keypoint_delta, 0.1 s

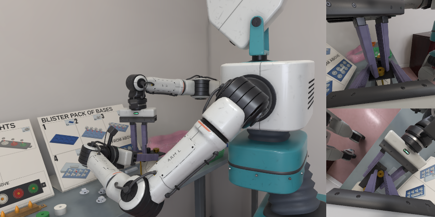R -98 311 997, 0 100 0, -98 0 19, 24. L -73 332 1025, 65 26 72, 74 0 -67, 72. Base. Camera 439, -1 15 99, 100 4 0

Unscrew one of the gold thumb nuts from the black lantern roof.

R500500500487500506513500494 L500500500493500507507500494 B500500500
